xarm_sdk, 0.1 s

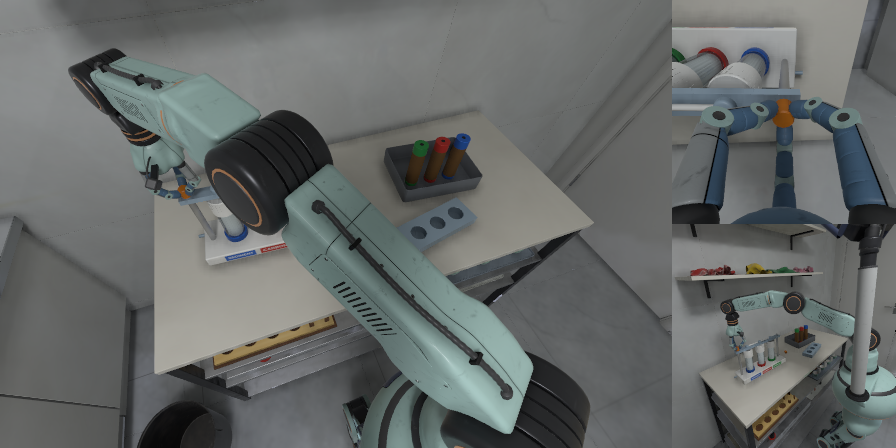R 570 364 245, 2 -1 -100, 55 84 0, 14, tips 0 -15 144, 12 7 145, -14 9 145. Base. Head -19 55. Camera 38 187 746, 54 -19 -82, -33 -95 0
arm.set_servo_cartesian([569.7, 364.0, 245.3, 179.9, 1.5, 146.6])
arm.set_gripper_position(87)
arm.move_thumb(0.0, -14.9, 144.4)
arm.move_index(12.0, 7.2, 144.8)
arm.move_middle(-14.1, 9.0, 144.9)
base.move(0.0, 0.0, 0.0)
head.move(-19.1, 55.1)

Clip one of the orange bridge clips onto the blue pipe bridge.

arm.set_servo_cartesian([570.3, 363.6, 247.5, 179.8, 1.6, 146.6])
arm.set_gripper_position(0)
arm.move_thumb(0.0, -14.9, 143.4)
arm.move_index(11.0, 7.2, 144.8)
arm.move_middle(-13.1, 9.0, 144.9)
base.move(0.0, -0.1, 0.0)
